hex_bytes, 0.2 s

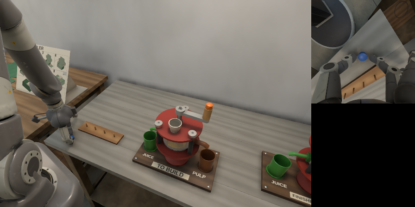R -413 633 585, -1 100 3, -33 -3 94, 37, tips 0 -32 176, 30 125 157, 0 28 178, -30 122 159. Base. Camera 658, -2 61 79, 100 3 0

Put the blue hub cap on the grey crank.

800800800800800800D32800800800800800800800800800800800800800800800
